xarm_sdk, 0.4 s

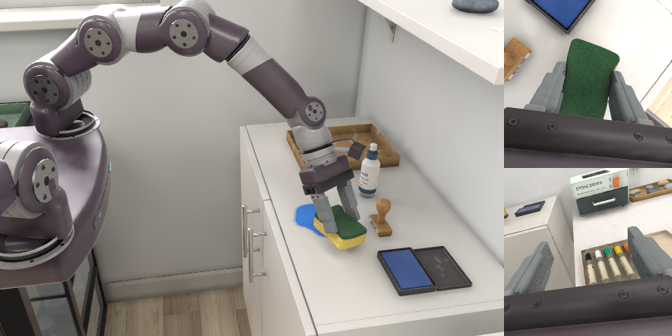R 224 -396 61, 99 -10 -7, -10 -99 -3, 94. L 599 -74 68, 25 -46 -85, -88 -48 0, 54. Camera 303 -795 654, 13 84 -52, 99 -16 -1
right.set_servo_cartesian([223.8, -396.3, 60.7, -160.0, -85.7, -26.0])
right.set_gripper_position(850)
left.set_servo_cartesian([598.7, -74.0, 68.3, 179.9, -31.5, -61.1])
left.set_gripper_position(489)

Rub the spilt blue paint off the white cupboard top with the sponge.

right.set_servo_cartesian([224.0, -396.4, 60.6, -160.6, -85.8, -25.4])
left.set_servo_cartesian([589.2, -11.0, 57.5, 180.0, -30.4, -45.2])
left.set_gripper_position(479)
